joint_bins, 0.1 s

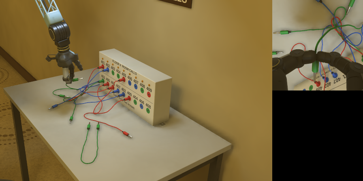R joints -44 41 -55 137 -96 -36 41, 536 -12 176, 17 4 -99, 49 87 12, 0, tips 0 -15 157, 30 120 161, 0 7 160, -30 117 163. Torso joints 663. Base. Camera 136 -1589 888, 40 81 -43, 90 -43 3

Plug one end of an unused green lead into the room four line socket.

140 132 128 122 122 119 112 0 128 128 128 128 128 128 128 128 128 128 128 128 128 128 128 128
